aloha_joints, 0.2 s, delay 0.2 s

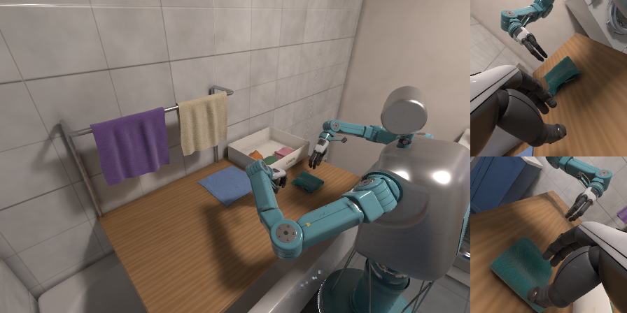R joints 80 45 -63 110 105 -64 -38, 460 -73 92, -1 21 -98, -7 97 21, 48, tips 15 15 124, 21 78 126, 4 78 125. L joints 61 66 -40 109 117 -72 -53, 462 230 102, 2 -24 -97, -8 97 -24, 28, tips 15 -25 124, 21 -68 125, 4 -69 125. Torso joints 185. Base. Camera -18 922 762, 64 -57 -51, -67 -74 -1
[1.072, 1.149, -0.697, 1.901, 2.046, -1.250, -0.924, 0.30, 0.015, -0.025, 0.124, 0.021, -0.068, 0.125, 0.004, -0.069, 0.125, 1.394, 0.780, -1.100, 1.920, 1.839, -1.111, -0.659, 0.50, 0.015, 0.015, 0.124, 0.021, 0.078, 0.126, 0.004, 0.078, 0.125, 0.185, 0.000, 0.000, 0.000]

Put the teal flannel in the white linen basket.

[1.072, 1.149, -0.697, 1.901, 2.046, -1.250, -0.924, 0.30, 0.015, -0.025, 0.124, 0.021, -0.069, 0.125, 0.004, -0.068, 0.125, 1.359, 0.737, -1.137, 1.904, 1.760, -1.061, -0.633, 0.50, 0.015, 0.015, 0.124, 0.021, 0.078, 0.126, 0.004, 0.078, 0.125, 0.185, 0.000, 0.000, 0.000]
